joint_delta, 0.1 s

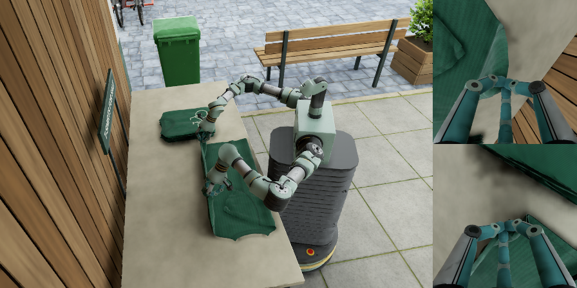R joints 98 24 -101 87 -122 77 26, 635 -69 878, 39 14 -91, -85 -31 -42, 0, tips 0 -8 144, 8 2 144, -7 1 144. L joints 120 68 -105 114 -134 111 84, 486 419 979, 35 21 -92, 19 94 28, 0, tips 0 6 142, 8 0 142, -7 -1 143. Torso joints 257. Base. Camera 247 1364 2117, 15 -74 -65, -98 -17 -4

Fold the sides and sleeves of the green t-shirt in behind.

R502505501511495500508526t500522485i471485475m528487476 L507506505511502507501520t500483488i474511479m526512478
